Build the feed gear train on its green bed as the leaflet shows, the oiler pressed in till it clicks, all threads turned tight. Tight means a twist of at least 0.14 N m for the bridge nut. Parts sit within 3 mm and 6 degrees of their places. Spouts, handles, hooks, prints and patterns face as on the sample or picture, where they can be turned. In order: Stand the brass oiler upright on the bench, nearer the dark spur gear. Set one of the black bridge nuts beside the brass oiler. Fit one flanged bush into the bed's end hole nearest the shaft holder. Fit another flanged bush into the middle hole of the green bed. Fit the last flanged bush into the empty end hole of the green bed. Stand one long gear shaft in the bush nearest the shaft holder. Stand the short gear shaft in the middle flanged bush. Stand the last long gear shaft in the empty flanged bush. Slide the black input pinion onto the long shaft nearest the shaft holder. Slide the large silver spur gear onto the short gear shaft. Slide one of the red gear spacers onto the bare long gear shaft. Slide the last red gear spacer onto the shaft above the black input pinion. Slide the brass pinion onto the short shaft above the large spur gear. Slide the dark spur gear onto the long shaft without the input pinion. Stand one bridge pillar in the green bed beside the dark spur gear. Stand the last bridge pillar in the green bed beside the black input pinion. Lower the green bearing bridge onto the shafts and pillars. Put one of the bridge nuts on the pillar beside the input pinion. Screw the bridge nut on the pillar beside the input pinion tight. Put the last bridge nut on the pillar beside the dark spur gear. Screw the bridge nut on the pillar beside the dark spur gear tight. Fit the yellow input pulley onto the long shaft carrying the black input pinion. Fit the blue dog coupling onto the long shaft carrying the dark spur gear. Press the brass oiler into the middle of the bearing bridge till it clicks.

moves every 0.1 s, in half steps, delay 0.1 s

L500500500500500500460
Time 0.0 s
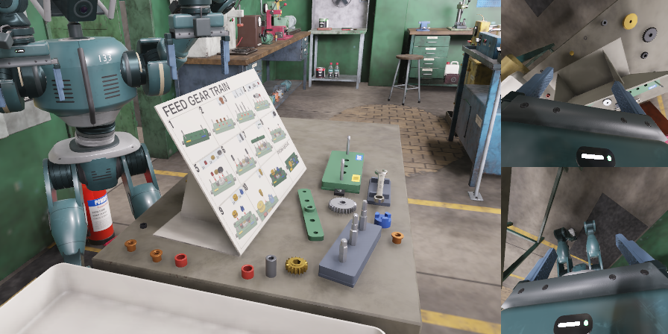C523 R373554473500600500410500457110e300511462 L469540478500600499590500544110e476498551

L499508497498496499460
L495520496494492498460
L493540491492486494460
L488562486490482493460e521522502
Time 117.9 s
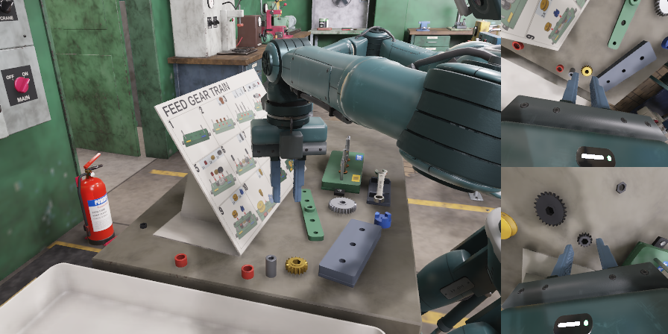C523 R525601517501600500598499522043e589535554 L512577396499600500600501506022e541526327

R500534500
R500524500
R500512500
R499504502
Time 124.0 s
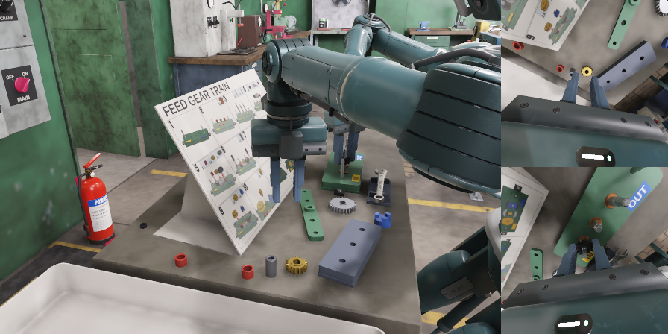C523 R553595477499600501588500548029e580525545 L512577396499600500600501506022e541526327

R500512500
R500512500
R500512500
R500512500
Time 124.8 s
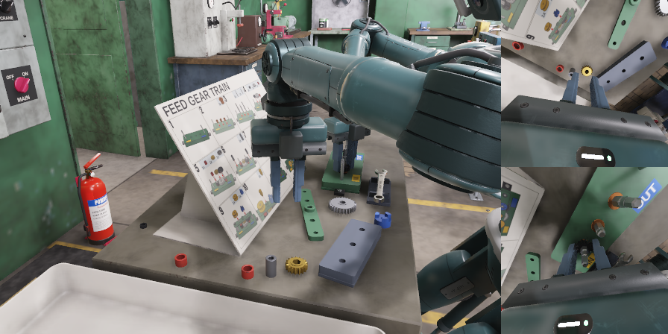C523 R553600477499600501588500548029e578527545 L512577396499600500600501506022e541526327

hold
R500500500
hold
hold
hold
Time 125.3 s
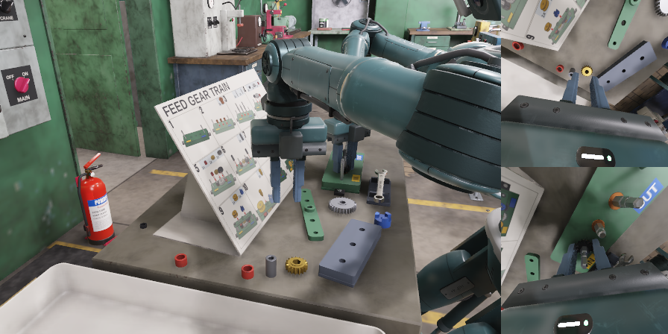C523 R553600477499600501588500548029e578527545 L512577396499600500600501506022e541526327

hold
hold
R503500499498500499540
hold
R500500500
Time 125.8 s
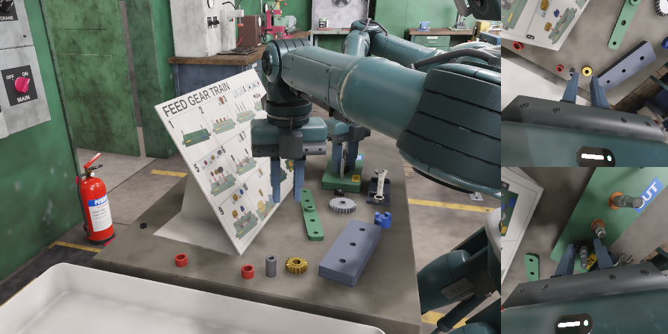C523 R554600476500600500588500548039e578528545 L512577396499600500600501506022e541526327

hold
hold
hold
hold
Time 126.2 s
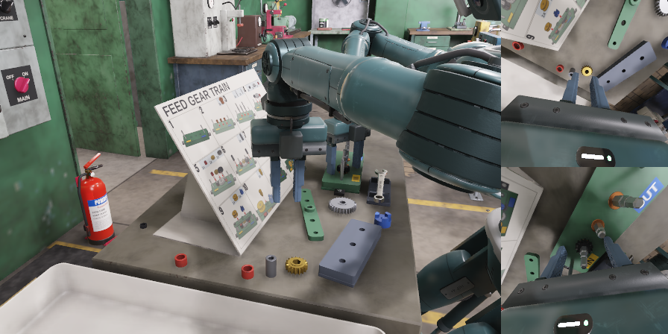C523 R554600477500600500588500548069e578528545 L512577396499600500600501506022e541526327

hold
R500494500
R500484500
R501468498500498500500
R502448496500494500500
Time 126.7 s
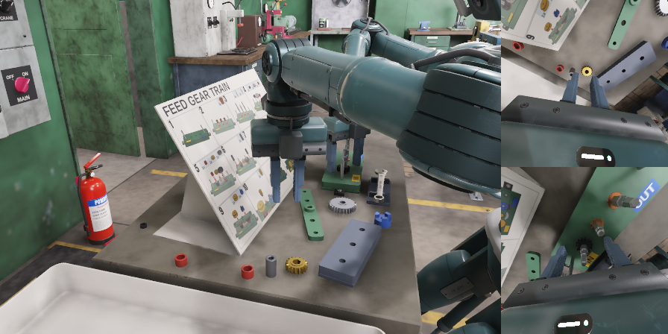C523 R554597476500600500588500548069e579526545 L512577396499600500600501506022e541526327

R502434490502490501500
R508432475502488501500
R513448453500484500500
R518480432500482500500e462472447
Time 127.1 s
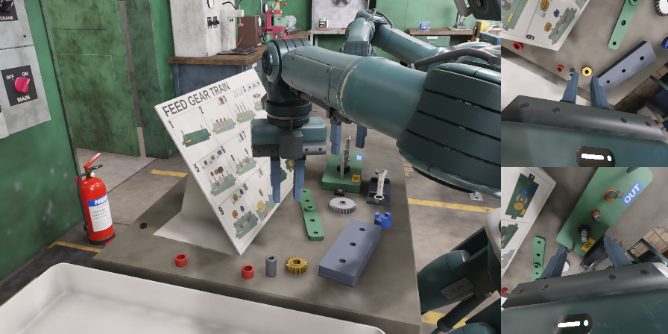C523 R555584471499600501583500556069e578520542 L512577396499600500600501506022e541526327

R513508414501482498500e444480428
R495524404501482498500e433494413
R473530404498480499500e434510409
R454536413497480501500
